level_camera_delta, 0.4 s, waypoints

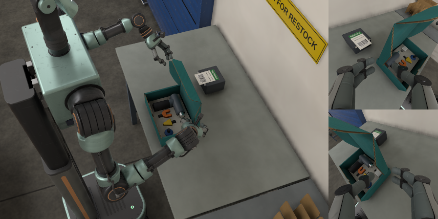R 134 1251 796, 21 68 70, 88 18 -44, 37, tips 0 -28 145, 12 26 146, -12 26 146. L 10 1251 1179, 58 69 -43, -45 -17 -88, 37, tips 0 28 146, 12 -26 147, -12 -26 146. Base. Camera 1475, 0 82 57, 100 0 0

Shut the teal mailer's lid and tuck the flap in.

R564507504481474463501t500500500i500500500m500501501 L554506534538527481501t500500500i500500500m500499501 B500500500
